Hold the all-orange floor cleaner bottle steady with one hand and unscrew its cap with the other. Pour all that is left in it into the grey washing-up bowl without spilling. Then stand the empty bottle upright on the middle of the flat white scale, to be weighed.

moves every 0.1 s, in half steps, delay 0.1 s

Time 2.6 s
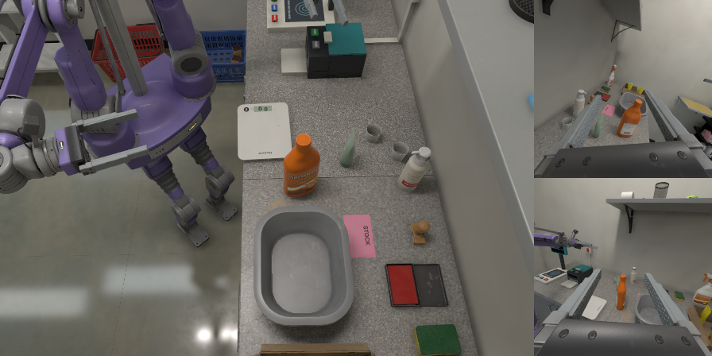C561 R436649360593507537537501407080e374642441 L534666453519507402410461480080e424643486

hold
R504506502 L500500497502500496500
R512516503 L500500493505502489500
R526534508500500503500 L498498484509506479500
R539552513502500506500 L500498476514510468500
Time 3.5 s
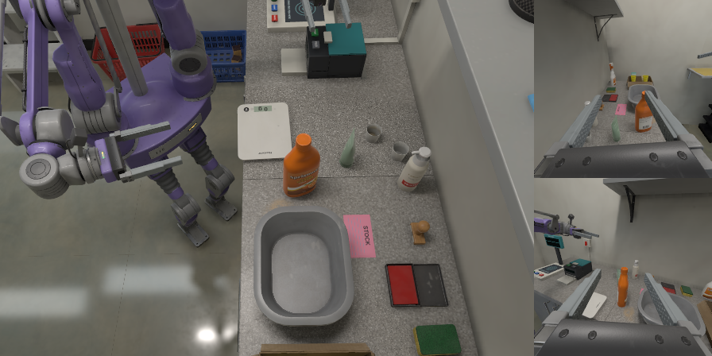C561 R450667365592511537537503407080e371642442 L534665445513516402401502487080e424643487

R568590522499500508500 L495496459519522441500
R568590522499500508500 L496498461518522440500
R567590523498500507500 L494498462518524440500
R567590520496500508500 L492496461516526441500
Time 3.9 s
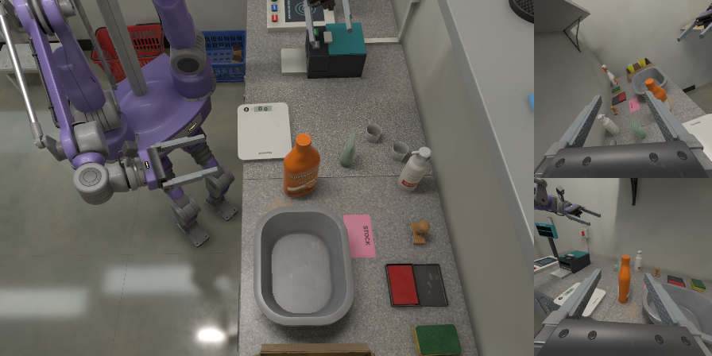C561 R465686370591516538538504408080e370642437 L533665436506526404411545506080e425642488

R567590520496502508500 L492496461515528442500
R567588520495502506500 L492498461515528442500
R565590522495502506500 L490498463512530442500
R567590520494502505500 L488498464510532443500
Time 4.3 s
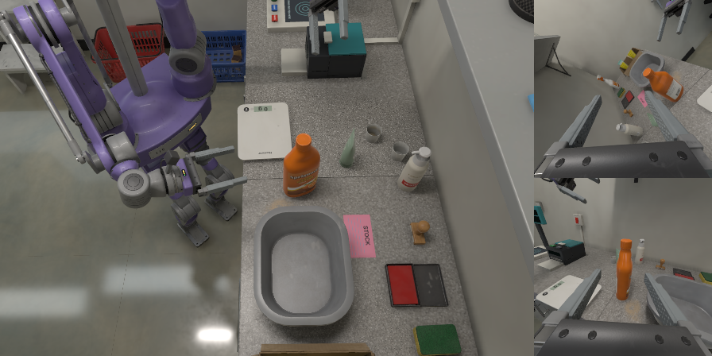C561 R479706374591521537537503407080e374643427 L531664428500535406441576529080e427642489

R563582518494502505500 L491498467509530449500
R555572517495502504500 L492498471510526456500
R542556514497502502500 L492498479507520465500
R527538510497502502500 L493498488503514478500
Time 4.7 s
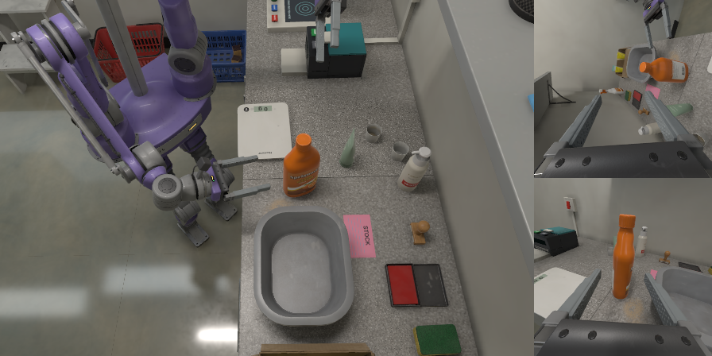C561 R492723378590524535536501407080e383645417 L529664421495543410479588543080e429642490

R514520505 L495498494502508489500
L499498498499502496500
hold
hold
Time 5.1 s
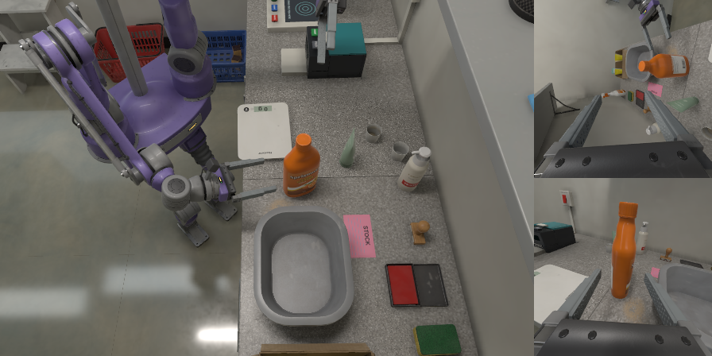C561 R495726379591526534535500406080e386647414 L528663420494544411488589545080e430642490

R500500500
hold
R510502503
R521508509
R542516517
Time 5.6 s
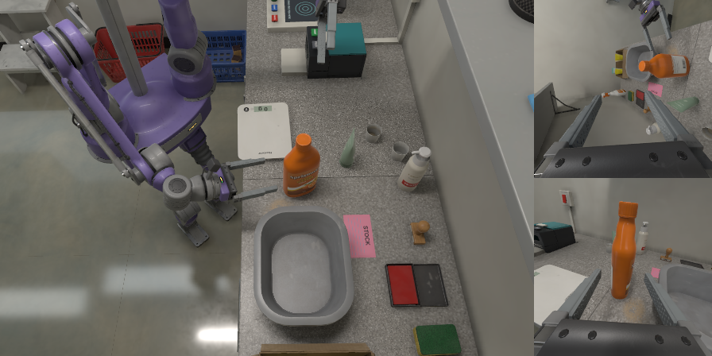C561 R496727380591526534535500406080e386647414 L528663420494544410488589545080e429642490

R564522523
R577524528
R581524530
R574522527
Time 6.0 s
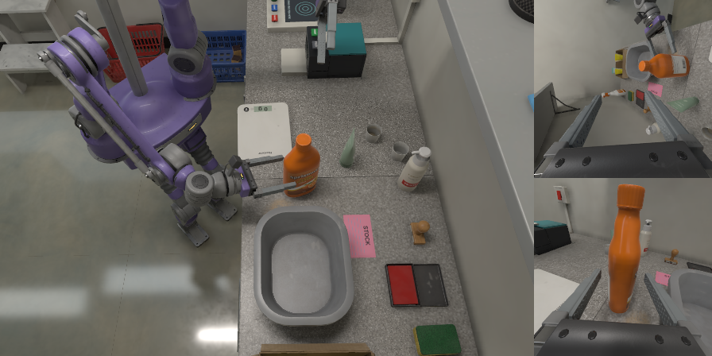C561 R510731385591526534535500406080e393650410 L528663420494544410488589545080e429642490

R561518522
R542512517
R524506510
R511502505
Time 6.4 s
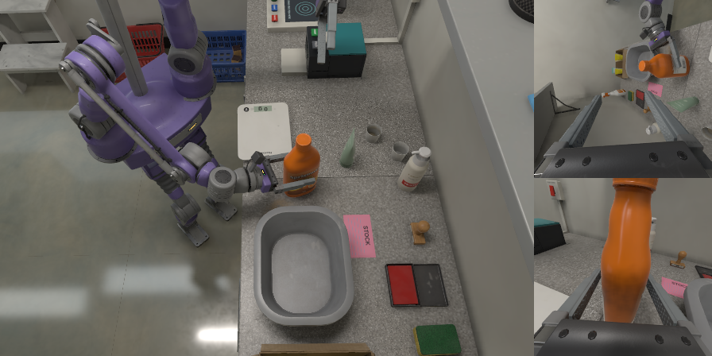C561 R521735389590526534535500406080e401654408 L528663420494544410488589545080e429642490

hold
hold
R500500500500500500493
hold
hold
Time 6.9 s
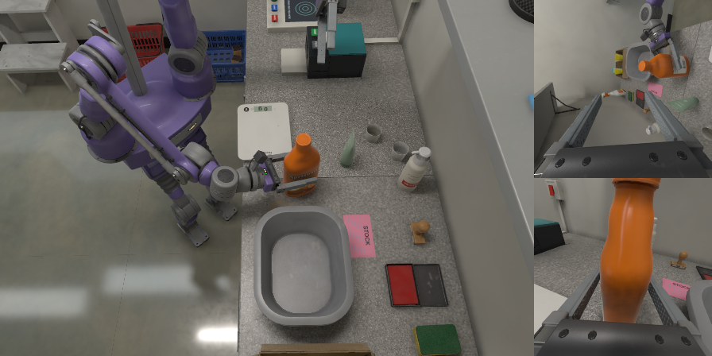C561 R522735390590526534535500406075e402654408 L528663420494544410488589544080e429642490

R499500498500500500493
hold
R500500500500500500493
hold
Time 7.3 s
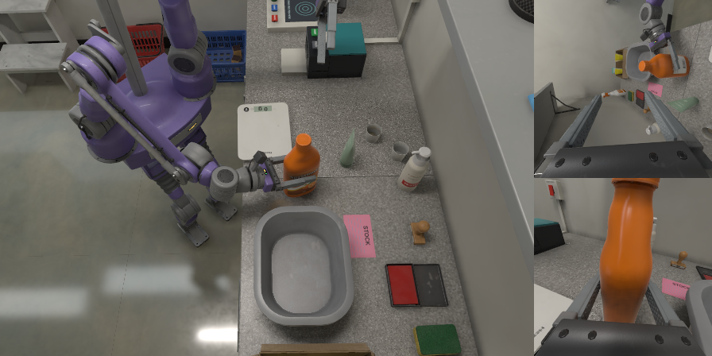C561 R522735389590526534535500406061e402654408 L528663420494544410488589544080e429642490

R500500500500500500493
hold
hold
R502498499
R502490499
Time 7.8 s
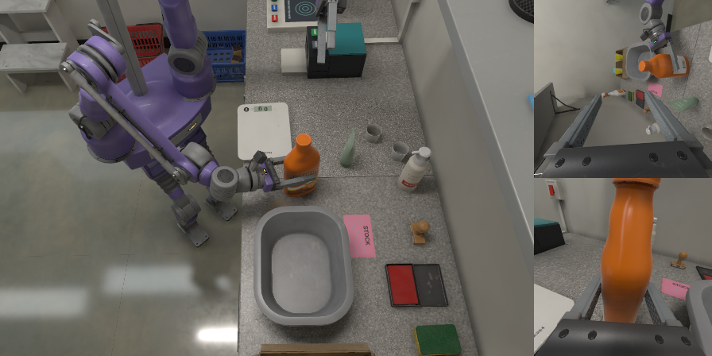C561 R522735390591526534535500406060e402654408 L528663420494544410488589544080e429642490

R500478500
R498464501 L500500500
R498456501
R500462500
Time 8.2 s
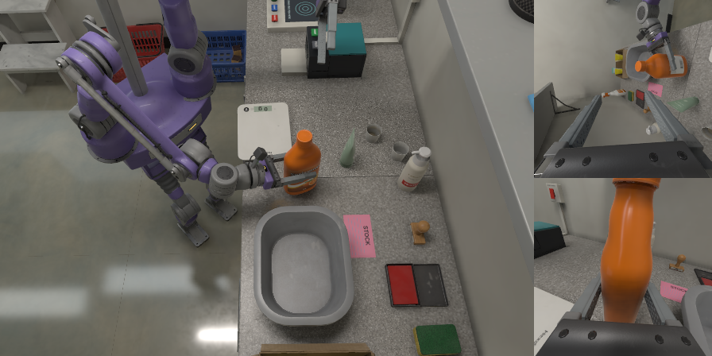C561 R522730389590526534535500406060e400653410 L529663420494544410488589544080e430642490

R500472500
hold
hold
hold
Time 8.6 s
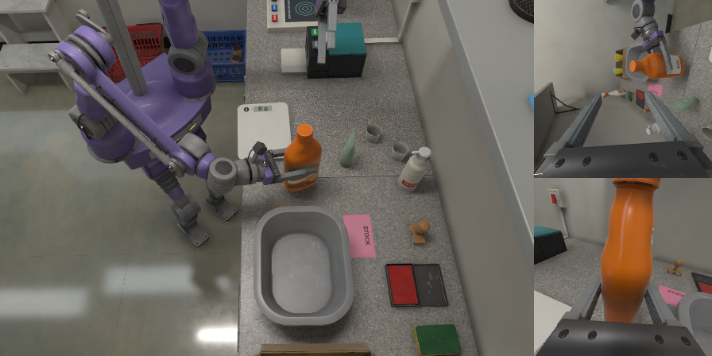C561 R522725389590526534535500406060e397651412 L529663420494544410488589544080e430642490

R499496498 L500500500502502499482
R495490496498500501500 L496500495501504494500
R490482490497502502500 L493500490502508486500
R480470480492504503500 L487498485503518473500
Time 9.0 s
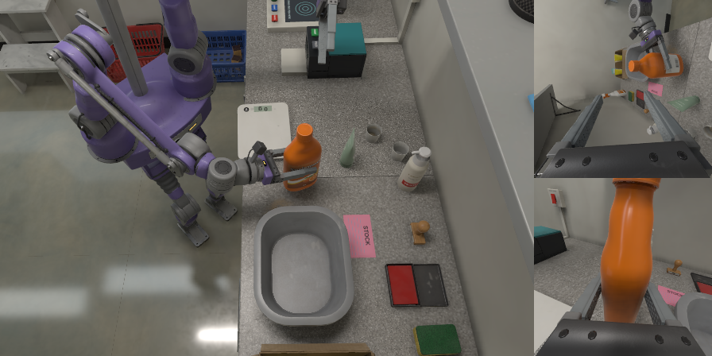C561 R522724389590527534535499406060e396650412 L528663419494545411491589545069e430642490

R472458468488504504500 L482498479504526462500
R462444458484504505500 L479498471504534455500
R455436449479506505500 L475498466505538449500
R452436444475508506500 L475498466505542446500
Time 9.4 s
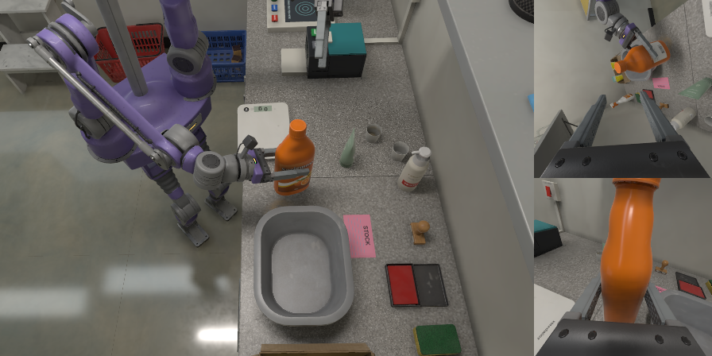C561 R515714381590533528532491406060e388647417 L525663414489550414527585546062e431642490

R451440439473508507500 L474498467504542445500
R450448435473508507500 L476498468503544446500
R450458432471510508500 L475498466501546447500
R452470431471510508500 L475498466499546448500
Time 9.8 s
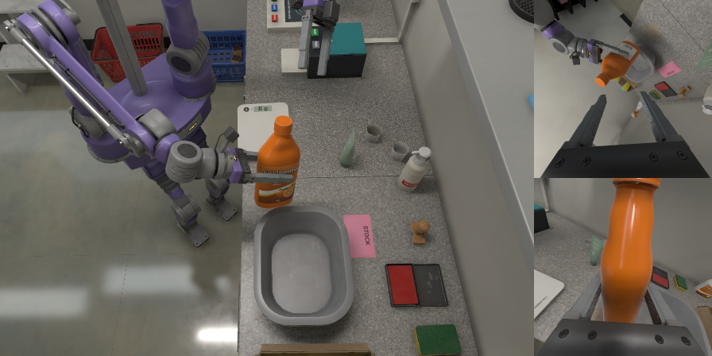C561 R504702368589543515528474408060e377643424 L519663407484558420570564532062e433642491

R454482434471510508500 L476496468499546448500
R460492442473508507500 L476496468498548450500
R470498455478506507500 L476498468497548452500
R479502468484506505500 L479498468497548452500
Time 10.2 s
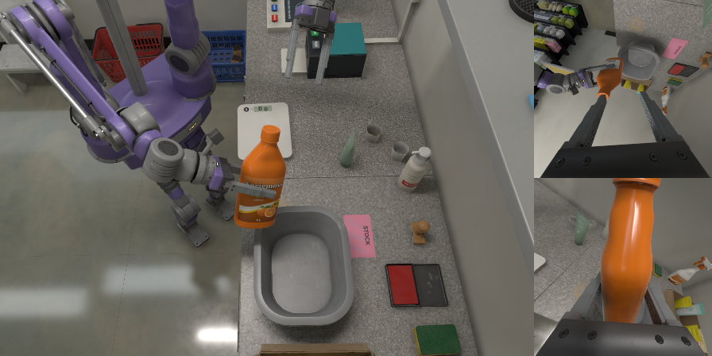C561 R495699354587550499524457413060e373642428 L514662400480564426595532502062e436643490

R487504479490504503500 L478498469496550451500
L476496468495552452500
R498500497498500501500 L476498468496552454500
L478498469494550455500
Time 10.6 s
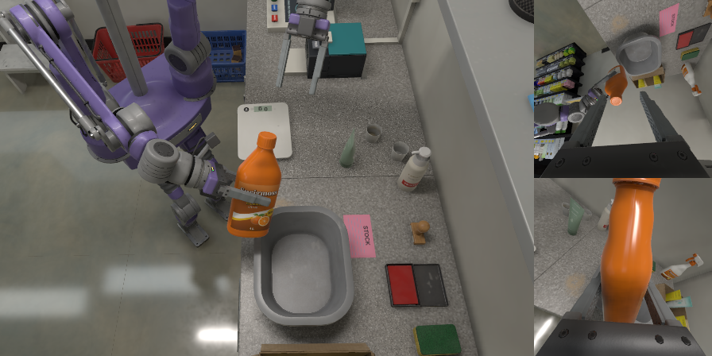C561 R493700351586551494523452415060e372642429 L509662393477570432594497465062e439643488

R500498500498500501500 L478496469494552455500
L478496469493552456500
L479498468494554458500
L479498468494554458500
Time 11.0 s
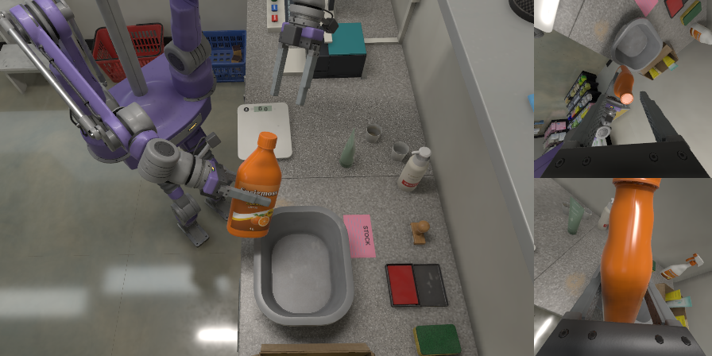C561 R493700351586551494523452415060e372642429 L504661386476575438568467434062e443644485

L479496468492554459500
L478496469492554459500
L479496471492554459500
L483498473491548464500
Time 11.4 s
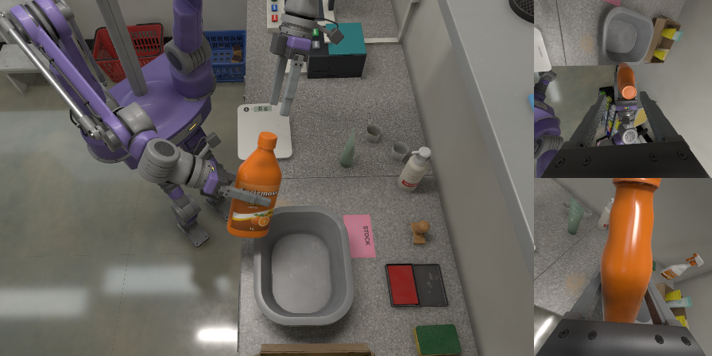C561 R493700351586551494523452415060e372642429 L500660379476580444523449417062e446646480

L485498476493542470500
L488498484495530479500
L492498489498518487500
L498500497498508494500
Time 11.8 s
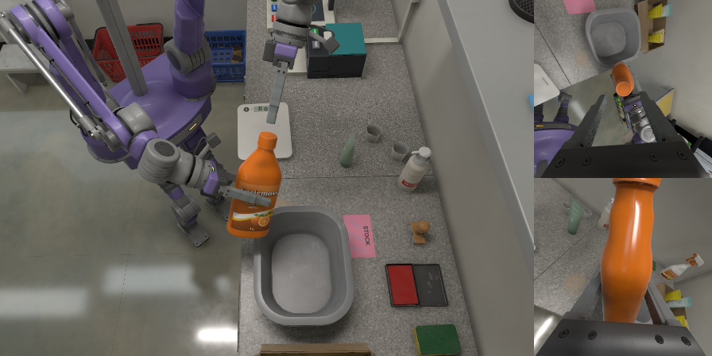C561 R493700351586551494523452415060e372642429 L497660375477582447490444418062e449647476

hold
L500500500500500500500
hold
hold
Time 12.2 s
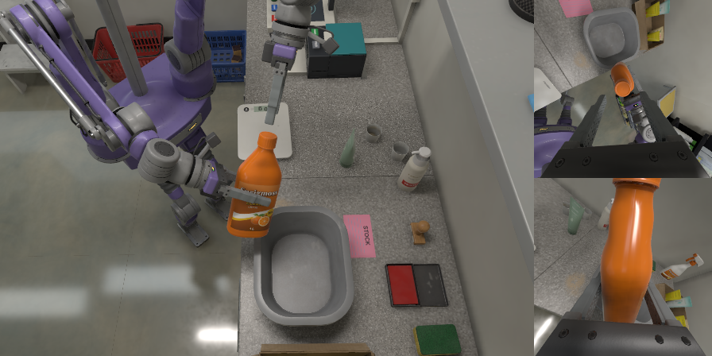C561 R493700351586551494523452415060e372642429 L497660374478582447487444418062e449647475

L498508497
L499516491
L495528484
L493536478
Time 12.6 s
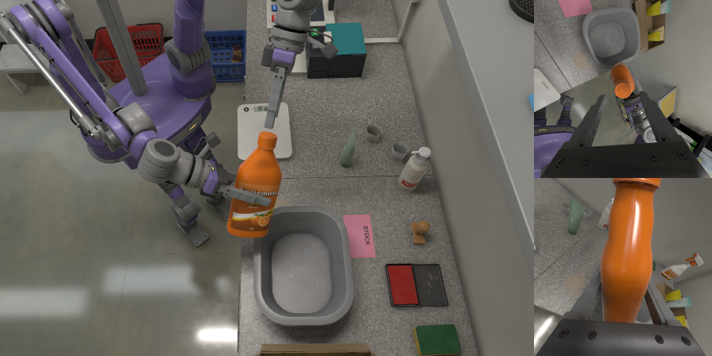C561 R493700351586551494523452415060e372642429 L497662373478582447487444418062e448647476

L492538476
L492532479
L492524486
L496514491
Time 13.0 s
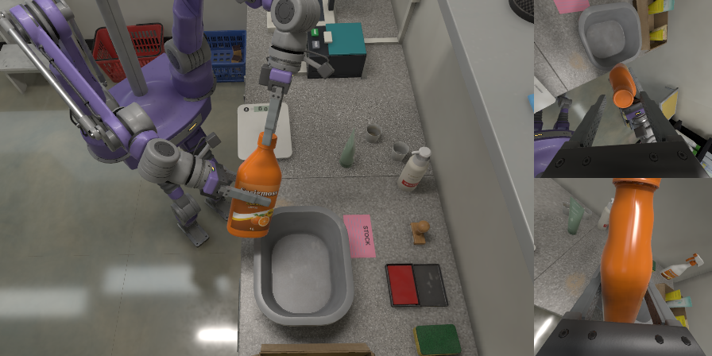C561 R493700351586551494523452415060e372642429 L495670368478582447487444418062e447647476

L498506497
hold
hold
L500500500500500500460
L500500500500500500460
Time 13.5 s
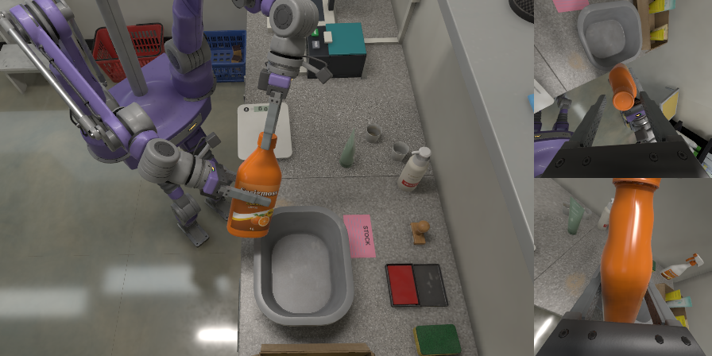C561 R493700351586551494523452415060e372642429 L494671367478582447487444418062e447646477

L500500500500500500460
L500500500500500500460
L500500500500500500460
L500500500500500500490
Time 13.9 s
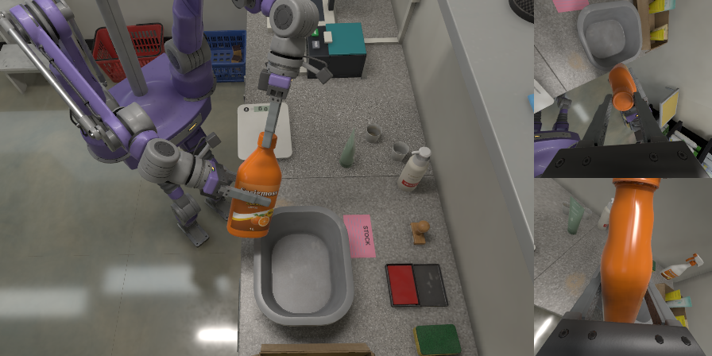C561 R493700351586551494523452415060e372642429 L495671367478582447487444418038e447647476

L500500500500500500490
L498500501500500500490
hold
hold
L500500500
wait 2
L501500502504486509500
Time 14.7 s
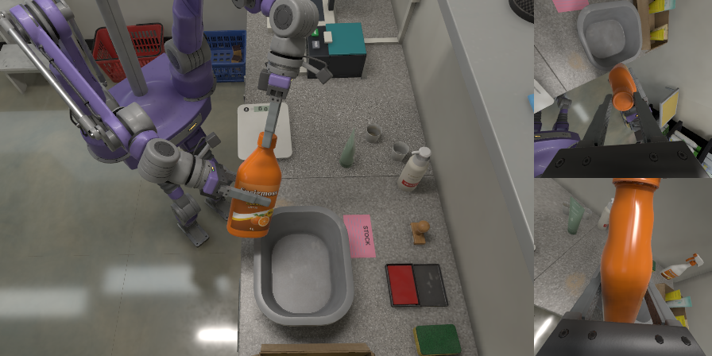C561 R493700351586551494523452415060e372642429 L495671367478582447487444418038e447647476

L501500502507470520500
L500498500514450532500
R499498498499506496500 L500498500518436541500
L498498501521424549500
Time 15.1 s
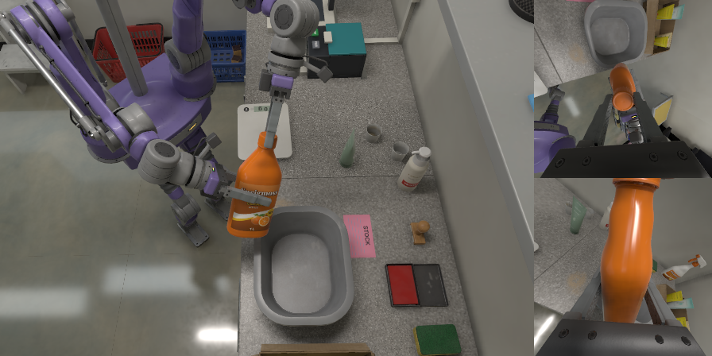C561 R493700351585553496525453416060e372642429 L495671367477582447509448415038e447647476

R498498501498504497500 L500498503522416553500
L501498502522414553500
L500500500522414553500
R500500500 L502500499522414553500
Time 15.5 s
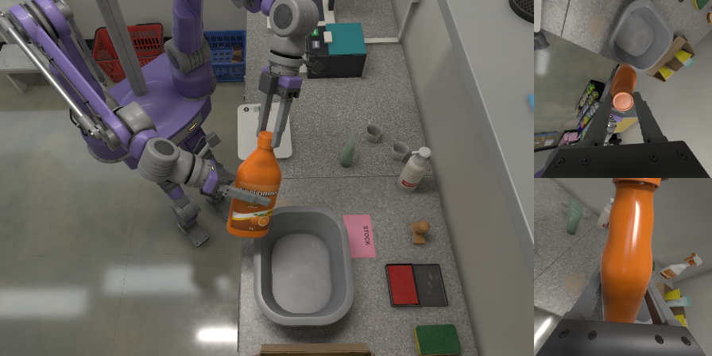C561 R493700351586551493522452415060e372642430 L494671367477582448570477433038e447647476

L502498499520414555500
L502498499520414555500
L500498500522414553500
L502498499522414553500
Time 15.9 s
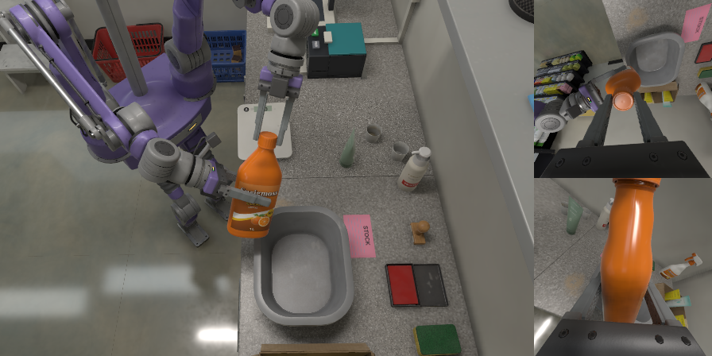C561 R493700351586551493522452415060e372642429 L494671367477582448597519487038e447647476

L502498499521414552500
L503498500521414552500
L503498500521414552500
L503500500522414553500
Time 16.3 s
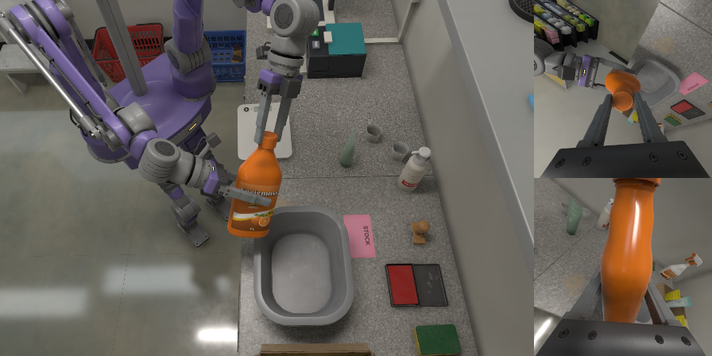C561 R493700351586551493522452415060e372642429 L494671367477582448571551549038e447647476

L503500500522414553500
L503498500522414553500
L503498500523414552500
L503498500523414552500
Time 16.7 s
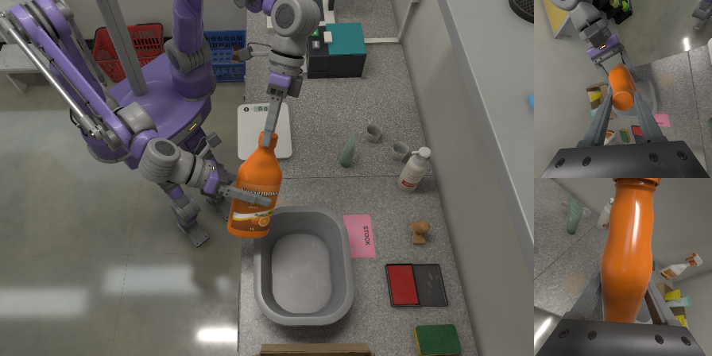C561 R493700351586551493522452415060e372642429 L494671368476582448506555583038e447647476

L503500500523414552500
L503500500523414552500
L503500500523414552500
L501500502523414552500
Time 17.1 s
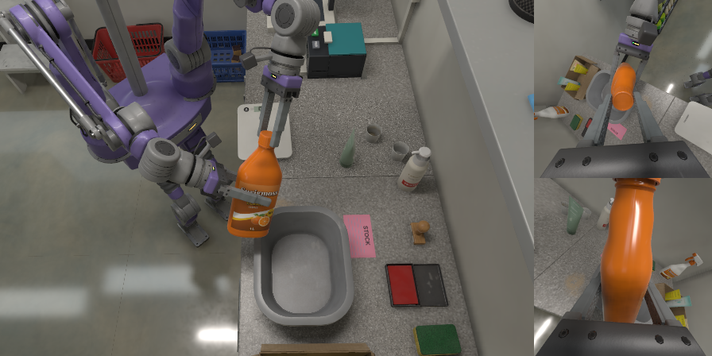C561 R493700351586551493522452415060e372642429 L494671367476582448437528572038e447647476

L501500502523414552500
L501500502523414552500
L501498502522418551500
L502494503518438539500
